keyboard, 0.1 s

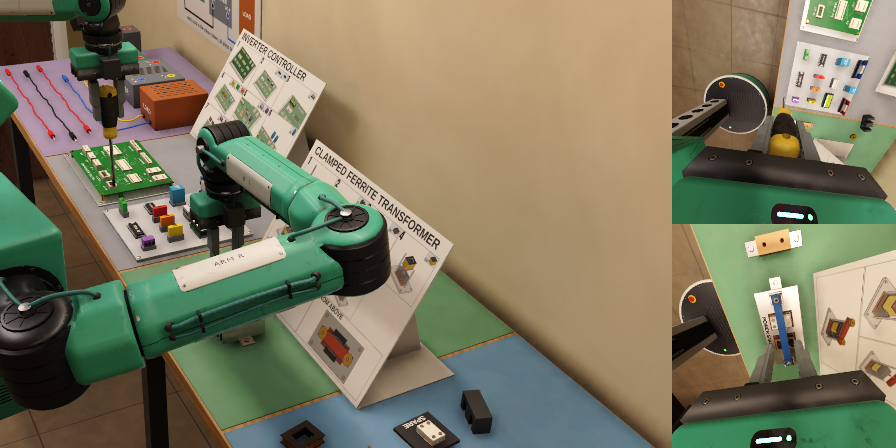R -145 797 1294, 0 100 0, 87 0 50, 30. L -382 629 1502, 0 100 -1, 86 0 50, 31. Camera 922, 3 49 87, 100 -6 0

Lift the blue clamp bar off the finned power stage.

R> f7 L> x31
